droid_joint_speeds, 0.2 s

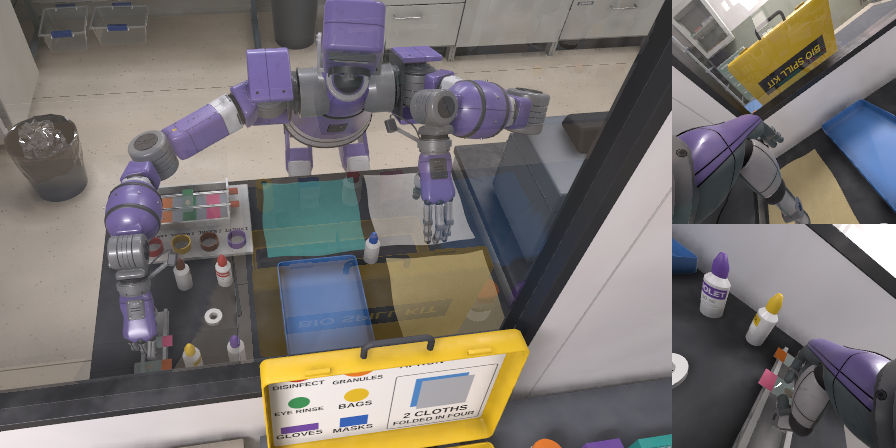R joints 98 67 -54 70 79 -56 -3, 626 -490 8, 2 0 -100, 100 2 2, 10, tips 17 29 106, 18 64 108, 7 44 67, -10 41 60. L joints 149 36 -77 105 79 -97 67, 546 89 262, 0 0 -100, -100 0 0, 96, tips 15 12 123, 21 -106 124, 4 -106 125, -13 -107 122. Torso joints 237. Base. Camera 1295 -255 1169, -63 14 -76, 16 99 5

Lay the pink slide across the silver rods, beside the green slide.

[0.01, 0.01, 0.00, 0.01, 0.00, -0.01, 0.01, 0.92, 0.000, 0.000, 0.000, 0.000, 0.000, 0.000, 0.000, 0.000, 0.000, 0.000, 0.000, 0.000, 0.00, 0.00, 0.00, 0.00, 0.00, 0.00, 0.00, 0.00, 0.000, 0.000, 0.000, 0.000, 0.000, 0.000, 0.000, 0.000, 0.000, 0.000, 0.000, 0.000, 0.000, 0.000, 0.000, 0.00]
